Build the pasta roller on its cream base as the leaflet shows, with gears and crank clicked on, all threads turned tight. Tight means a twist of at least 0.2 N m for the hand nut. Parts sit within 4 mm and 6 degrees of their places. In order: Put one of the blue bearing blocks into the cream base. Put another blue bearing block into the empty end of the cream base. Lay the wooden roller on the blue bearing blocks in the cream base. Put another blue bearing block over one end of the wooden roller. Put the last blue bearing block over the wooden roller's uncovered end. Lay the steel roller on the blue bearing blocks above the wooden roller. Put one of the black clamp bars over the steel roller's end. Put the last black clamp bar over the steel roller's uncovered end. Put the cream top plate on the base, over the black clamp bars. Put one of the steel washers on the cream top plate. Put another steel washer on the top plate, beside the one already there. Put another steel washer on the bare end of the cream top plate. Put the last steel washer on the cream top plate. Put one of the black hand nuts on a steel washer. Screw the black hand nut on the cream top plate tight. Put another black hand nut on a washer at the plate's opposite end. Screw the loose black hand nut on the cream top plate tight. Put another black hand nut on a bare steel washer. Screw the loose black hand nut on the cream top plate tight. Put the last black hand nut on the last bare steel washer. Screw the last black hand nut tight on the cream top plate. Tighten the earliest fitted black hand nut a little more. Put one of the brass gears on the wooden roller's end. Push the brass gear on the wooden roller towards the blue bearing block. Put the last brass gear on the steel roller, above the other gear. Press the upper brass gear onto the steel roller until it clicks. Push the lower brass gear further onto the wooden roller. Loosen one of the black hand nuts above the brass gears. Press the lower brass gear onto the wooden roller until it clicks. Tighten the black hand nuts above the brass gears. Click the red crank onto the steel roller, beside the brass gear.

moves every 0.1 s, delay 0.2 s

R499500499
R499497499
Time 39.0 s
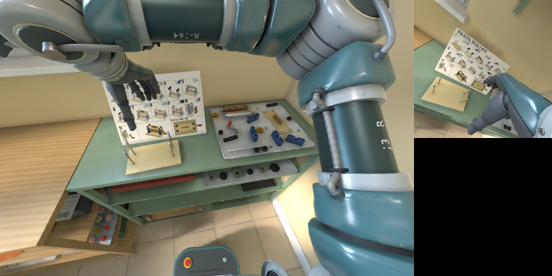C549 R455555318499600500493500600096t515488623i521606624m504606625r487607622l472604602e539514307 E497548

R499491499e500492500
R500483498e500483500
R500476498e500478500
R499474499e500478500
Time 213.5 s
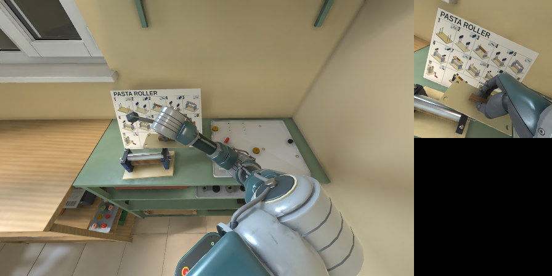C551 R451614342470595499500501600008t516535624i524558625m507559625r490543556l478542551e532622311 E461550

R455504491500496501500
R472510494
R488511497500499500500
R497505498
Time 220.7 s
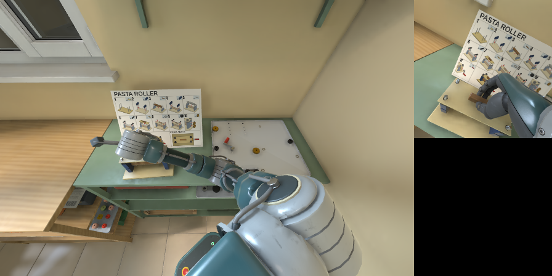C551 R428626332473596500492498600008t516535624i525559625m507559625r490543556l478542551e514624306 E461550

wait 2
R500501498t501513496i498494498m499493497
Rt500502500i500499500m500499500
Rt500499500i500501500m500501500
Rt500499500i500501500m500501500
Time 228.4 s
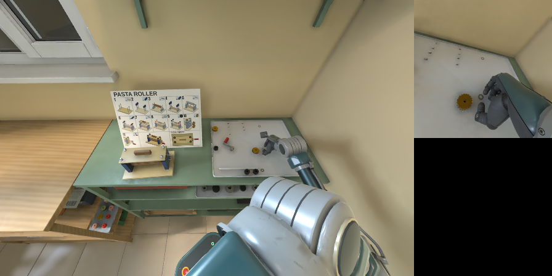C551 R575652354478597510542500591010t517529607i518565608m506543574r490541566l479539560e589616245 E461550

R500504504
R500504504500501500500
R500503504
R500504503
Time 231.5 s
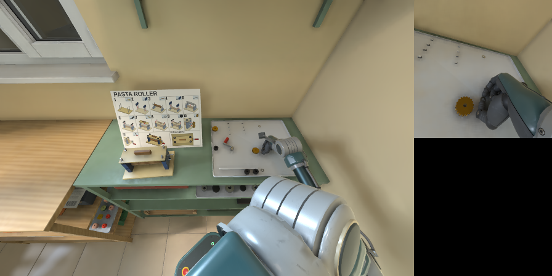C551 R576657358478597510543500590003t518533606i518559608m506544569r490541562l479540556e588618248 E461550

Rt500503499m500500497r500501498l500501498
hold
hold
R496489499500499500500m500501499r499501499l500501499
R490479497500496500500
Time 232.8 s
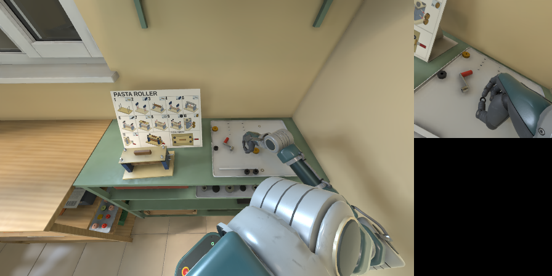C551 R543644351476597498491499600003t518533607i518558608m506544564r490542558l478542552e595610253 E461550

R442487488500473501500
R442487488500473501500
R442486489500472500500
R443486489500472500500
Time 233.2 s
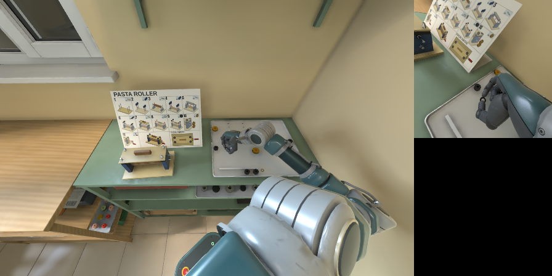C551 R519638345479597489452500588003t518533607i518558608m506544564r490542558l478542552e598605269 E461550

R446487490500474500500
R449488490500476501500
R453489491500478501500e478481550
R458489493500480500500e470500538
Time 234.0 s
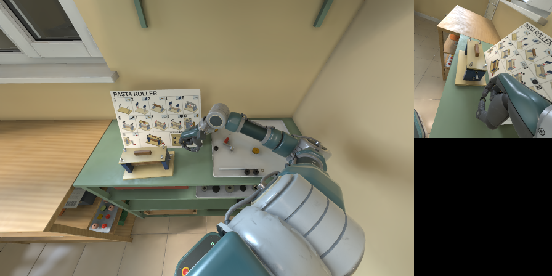C551 R476628336492597478406500535003t518533607i518558608m506544564r490542558l478542552e580599309 E461550

R448488490500476500500
R462496492500482501500
R478505495501489501500
R491507497
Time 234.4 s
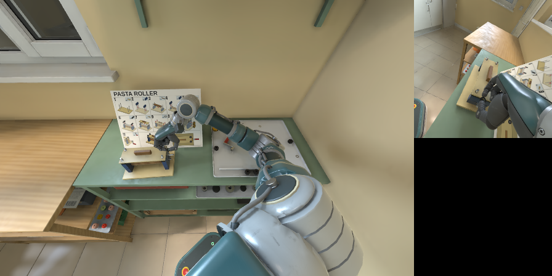C551 R454623331500597476400500498003t518533607i518558608m506544564r490542558l478542552e553607320 E461550

R498503498500499500500
hold
hold
hold
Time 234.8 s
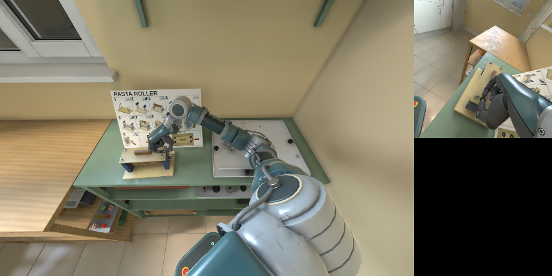C551 R450626331502597476400500492003t518533607i518558608m506544564r490542558l478542552e545608322 E461550

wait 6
R500499498
hold
R501500498
hold
hold
R499499491
R498500485
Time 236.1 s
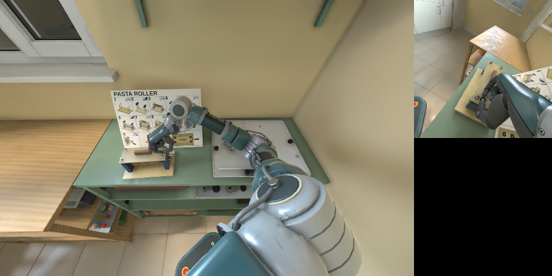C551 R451626330502597476400500492003t518533607i518558608m506544564r490542558l478542552e546608322 E461550

R498501488t500504497
R498502495
R499501499
hold
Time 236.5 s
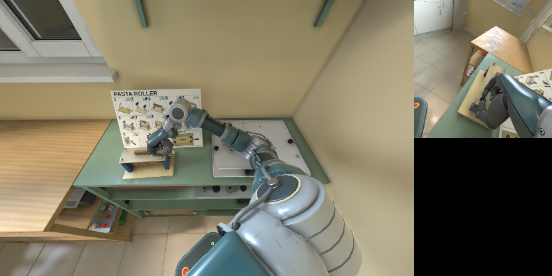C551 R450626327502597476400500492003t518533607i518558608m506544564r490542558l478542552e546609321 E461550

hold
hold
hold
R499501499
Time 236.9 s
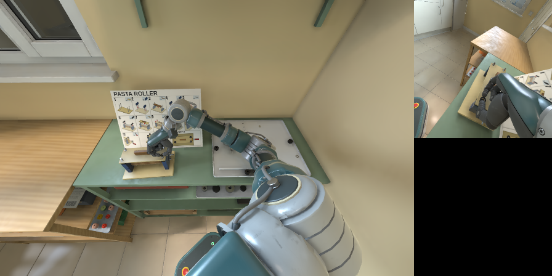C551 R450627327502597476400500492003t518533606i518559608m506544564r490542558l478542552e546609321 E461550

R499502499
R499502499
R499502499
hold
R499501499
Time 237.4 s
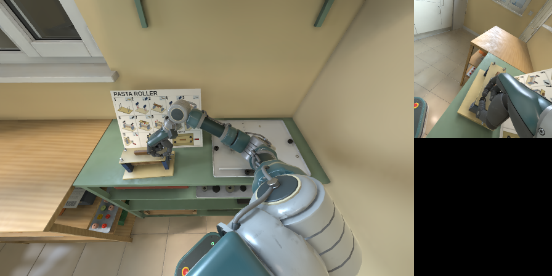C551 R450627327502597476400500492003t518533606i518559608m506544564r490542558l478542552e546609321 E461550

hold
Rt500502499i500497499
Rt500501500i500499500
Rt500499500i500501500
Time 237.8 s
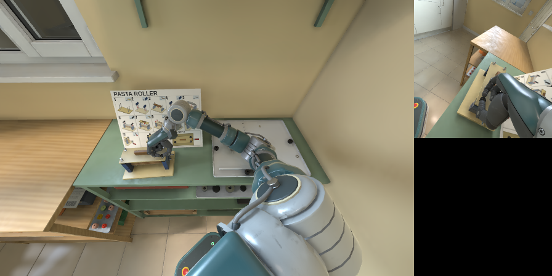C551 R449628327502597476400500492003t518533606i518559608m506544564r490542558l478542552e546610320 E461550

Rt500498500
Rt500497500i500503500
Rt500497500i499505500m500499504r500500502l500498502
Rm500500506l500498503
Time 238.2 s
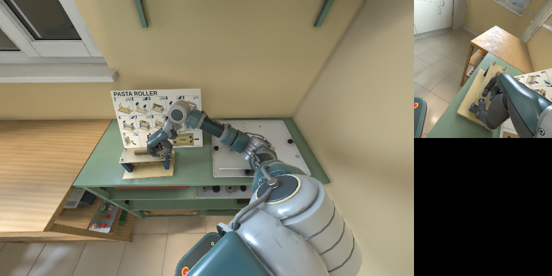C551 R449628327502597476400500492005t518532606i518559608m506544564r490542558l478542552e546610320 E461550

Rm500500506r501497504l500499502
Rm500500505r501497504l500500502
Ri500500499m500500502r500498504l501500502
Rm500500502
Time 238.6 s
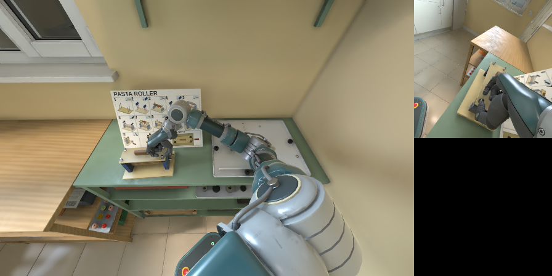C551 R449628327502597476400500492010t518529606i517564608m506544570r490540561l478540555e546610320 E461550

Rm500500502l500500502
Rr500501501l500500502
Rr500501501
Rr500501501
R500498498i500501500r500500501l501500501
R503488499500503500500r500500501
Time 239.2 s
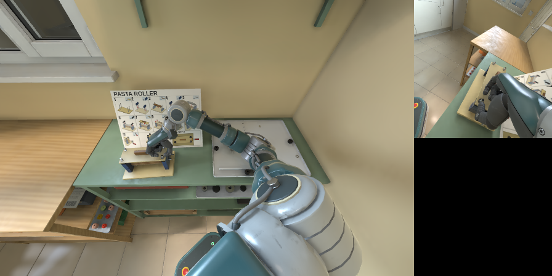C551 R449628327502597476400500492009t518529606i518564608m506544574r490540565l478540558e546610320 E461550

R508476500500507500500l500499501
R517467501500516500500
R525463502500524499500
R530465504499528499500
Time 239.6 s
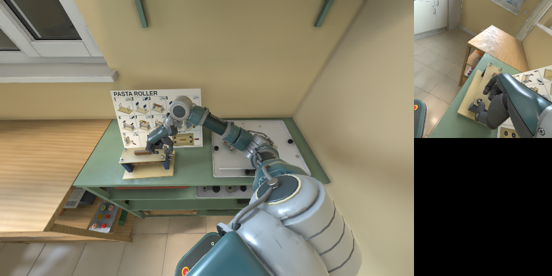C551 R452621327500597476400500499010t518529606i518565608m506544574r490540566l479539559e547608321 E461550

R530470507498529499500
R530477512498529500500e532486493
R530483517499529500500e530487491
R530491522498529499500
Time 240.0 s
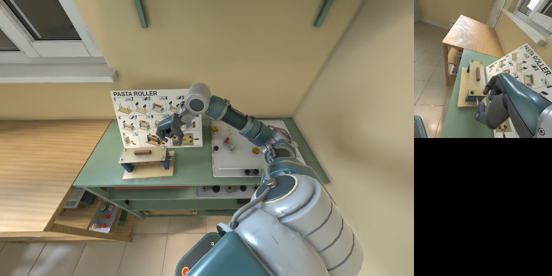C551 R464607331490597476408501540010t518529606i518565608m506544574r490540566l478539560e560601322 E461550

R530497526498529499500
R532501528498529500500
R535504528498529500500e526494483
R538508528499529499500e522499481
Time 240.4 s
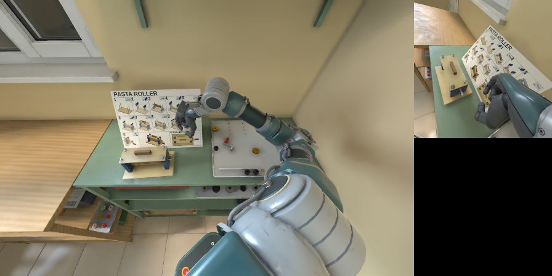C551 R477604342481596479434503575010t518529606i518565608m506544574r490540566l478539560e573596317 E461550

R540510528499529499500e519503480
R542513528499528499500e516508478
R545516528499528499500
R547518526500528499500
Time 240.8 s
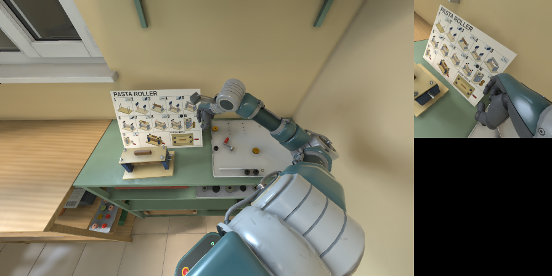C551 R494607355473595486471506596010t518529606i518565608m506544574r490540566l478539560e583595310 E461550

R549519524500528499500
R550520522500526498500
R550522521500525498500
R549523520500523498500
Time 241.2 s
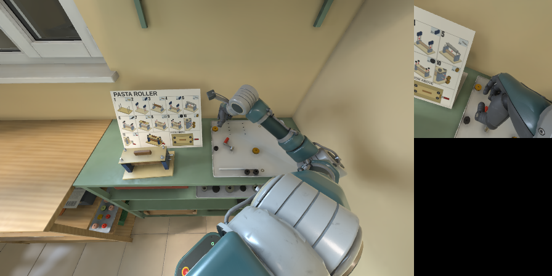C551 R514615368470595497512507599010t518529606i518565608m506544574r490540566l478539560e587601300 E461550

R549525520500522498500
R549526520501520498500e502509485
R548528519501519498500e501507488
R547529519501517497500e499507491
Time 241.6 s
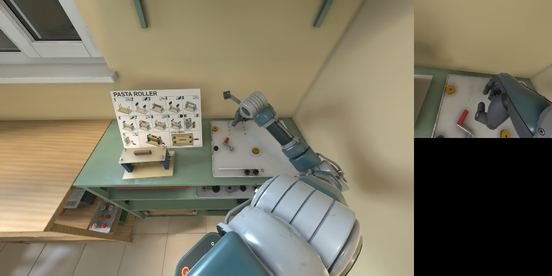C551 R536625377472596507545507589010t518529606i518565608m506544574r490540566l478539560e588606292 E461550

R546530518501516497500e497507493
R546530519501516498500e496506497
R546529519501516498500e495505501
R544528518501515497500e494504504
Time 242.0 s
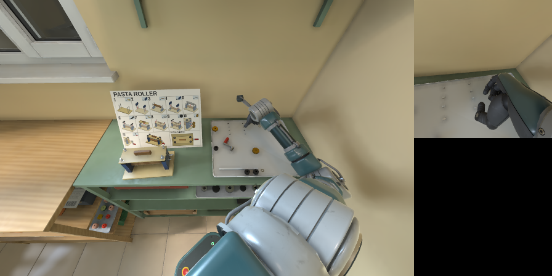C551 R557638386478597514566504575010t518529606i518565608m506544574r490540566l478539560e588609288 E461550

R540527516501513497500e494503506
R531521512501510498500
R521514508501507499500
R510507503501504499500
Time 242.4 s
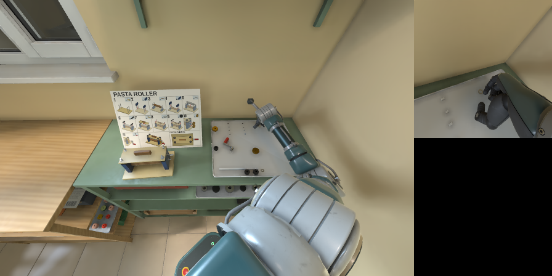C551 R576650394484597519580501560010t518529606i518565608m506544574r490540566l478539560e586610289 E461550

hold
hold
hold
hold
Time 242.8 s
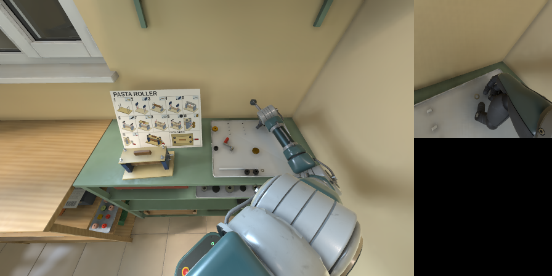C551 R580652396486597520583500556010t518529606i518565608m506544574r490540566l478539560e585611290 E461550

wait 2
R500500500
R500501502
R500502503
R500503504
R500502504
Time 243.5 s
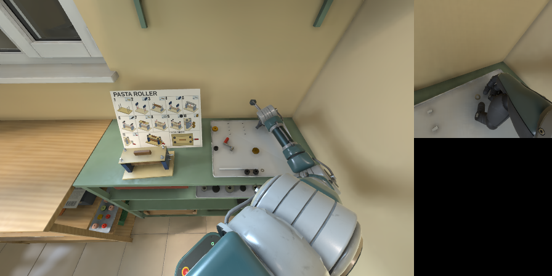C551 R580653397486597520583500556010t518529606i518565608m506544574r490540566l478539560e585611291 E461550

R500502504
R500503503
R500503503
R500502503
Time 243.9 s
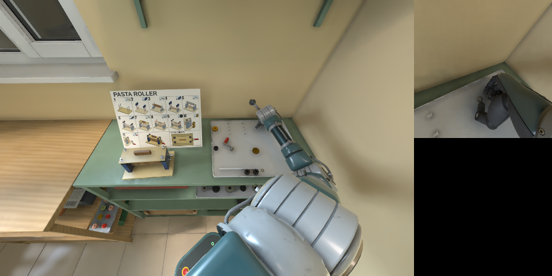C551 R580655399486597520583500556010t518529606i518565608m506544574r490540566l478539560e583611292 E461550

R500503501
R500504499
R500505498
R499505499
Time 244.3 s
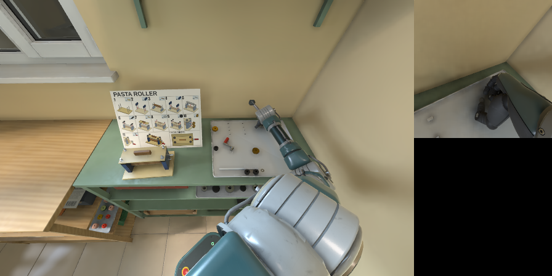C551 R580656400486597520583500556010t518529606i518565608m506544574r490540566l478539560e582611294 E461550

R499505499
R500499498t500499500
hold
hold
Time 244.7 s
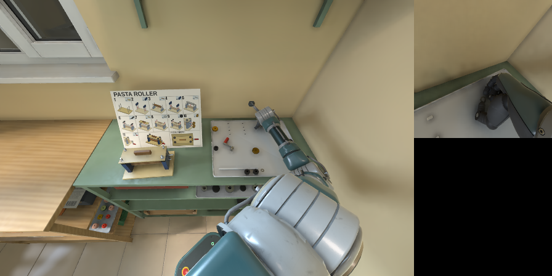C551 R580658400486597521583500556009t518530606i518565608m506544574r490540566l478539560e582612294 E461550

hold
Rt500500501
hold
Rt500503500i500497500
Rt500505500i500495500
hold
Ri501495500
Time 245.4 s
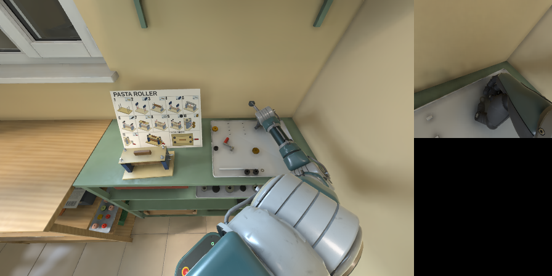C551 R580657400486597520583500556010t518529607i518565608m506544574r490540566l478539560e582611293 E461550

Ri501495500
Rt500501500i501495500
Rt500499499i500499499
R499500499t500502498i500498498m500500497r500500497l501501498
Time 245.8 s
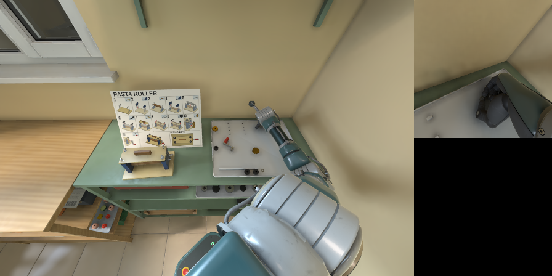C551 R580657400486597520583500556003t518533607i518559608m506544574r490540566l478539560e582611293 E461550

hold
Rt500504498i500496498m500500497r500500497l501501497
R500500499i501495498m500500497r500500497
Rt500503499m500500497r500500497l500500498
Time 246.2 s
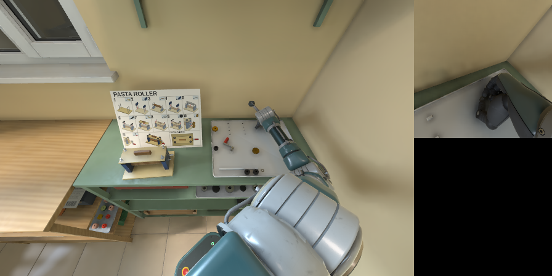C551 R580658400486597520583500556003t518533606i518559608m506544572r490540564l479540558e582612293 E461550

R499501499m500500497r500500497l500500498
hold
Rm500500497r500501498l500501498
R500501499
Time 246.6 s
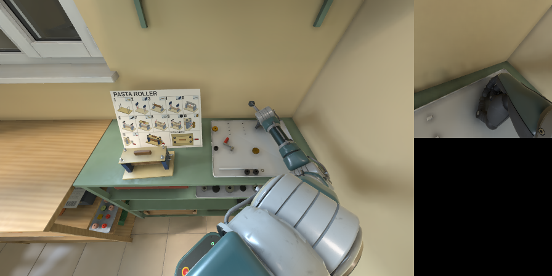C551 R580658400486597520583500556003t518533606i519559608m506544568r490540561l479540555e582612294 E461550

hold
Rm500501499r500501499l500501498
hold
R499497499
R498488497r499501499
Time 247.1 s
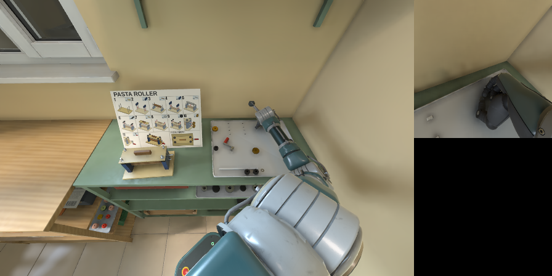C551 R580658400486597520583500556003t518533606i519559608m506544565r490541559l478541553e582612294 E461550

R493477493500498500500
R481472482500494500500
R470473471500490500500
R464474464499487500500e512500478
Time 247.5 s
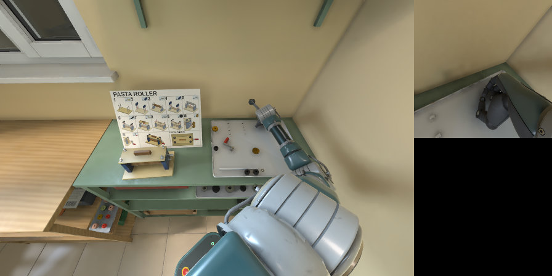C551 R579653399486597520582500557003t518533607i519558608m506545565r490542558l478542552e583611293 E461550

R462475463499486500500e512498480
R459477463499484501500e510498482
R457479465499482501500e508499484
R454482467500479501500e507497488
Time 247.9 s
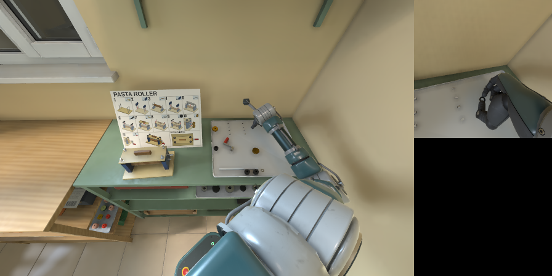C551 R565642386483597517571500570003t518533607i519558608m506545565r489542557l478542552e588611285 E461550

R452486468500477500500e507496491
R450489470499474500500e506495496
R449491473499472501500e505493501
R448492474499471501500e505492505
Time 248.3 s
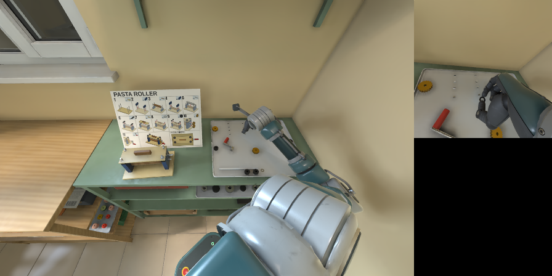C551 R546634372479597512548500588003t518533607i519558608m506545565r489542557l478542552e591610279 E461550

R448493474500471501500e504491509
R448492474500471501500
R448492474499471501500
R447492474499471501500
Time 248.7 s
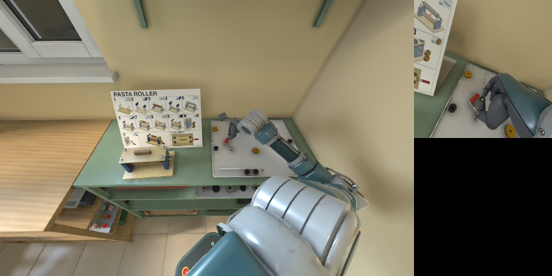C551 R524630360476597502508500600003t518533607i519558608m506545565r489542557l478542552e593606281 E461550

R447493474500471500500
R447493475500471500500
R448493476500472501500
R447493481500473501500
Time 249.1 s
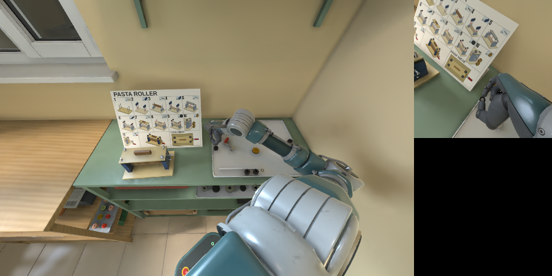C551 R502627349478597491466501594003t518533607i519558608m506545565r489542557l478542552e592601292 E461550

R446493487500474501500t501504498i500496498e464507536
R445493496499475501500e452518532
R444493503499477501500e445520529
R446494509500480501500
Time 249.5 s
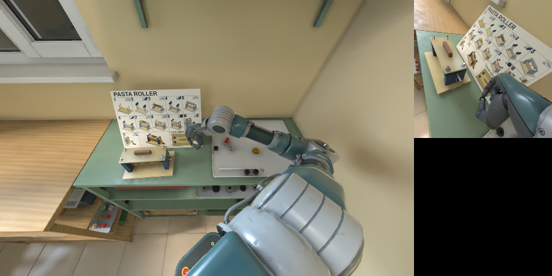C551 R479624340483597484432500573003t518533607i518558608m506545565r489542557l478542552e581599308 E461550

R451497512501483501500
R465503509501488501500
R481509504500494500500
R493508501500498500500
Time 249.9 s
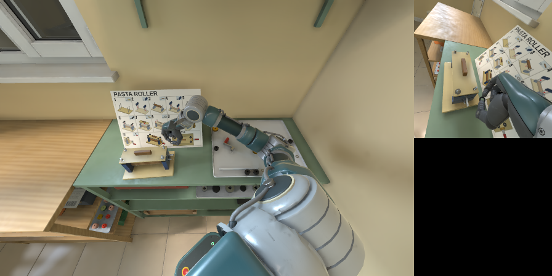C551 R457623343488597478413501549004t518533607i518558608m506545565r489542557l478542552e557606319 E461550

hold
hold
hold
hold
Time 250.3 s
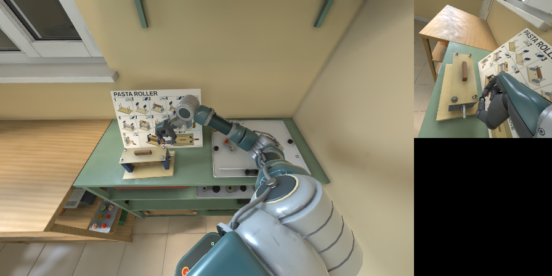C551 R452625344489597477410501544004t518533607i518558608m506545565r489542557l478542552e552607320 E461550

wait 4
R497500494
R494501490
R493501489
R494501491
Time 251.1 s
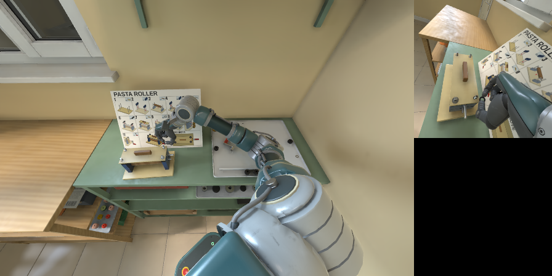C551 R451625343489597477410500544004t518533607i518558608m506545565r489542557l478542552e552608320 E461550

R496501495
R498502498
hold
hold
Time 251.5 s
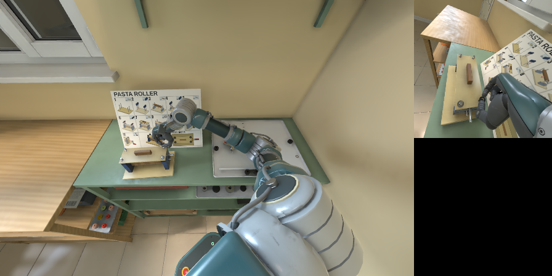C551 R449626340489597477410500544004t518533607i518558608m506545565r489542557l478542552e550609320 E461550

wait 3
R499500499
R499501500
R499502500
R499502499
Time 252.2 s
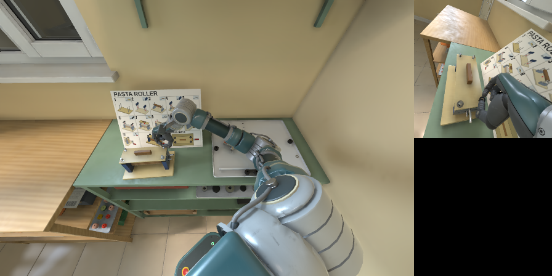C551 R449627341489597477410500544004t518533607i518558608m506545565r489542557l478542552e550609320 E461550

hold
R499501499
hold
Rt500503498i501497499
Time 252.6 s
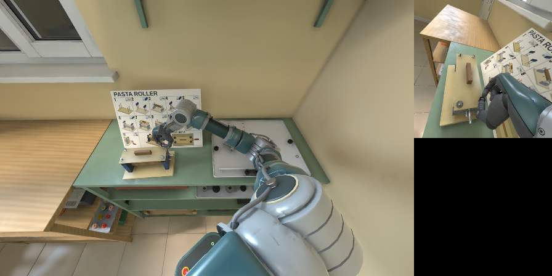C551 R448628341489597477410500544004t518533607i518558608m506545565r489542557l478542552e550609319 E461550

Rt500501500i500499500
Rt500499500i500501500
Rt500498500
Rt500497500i500503500
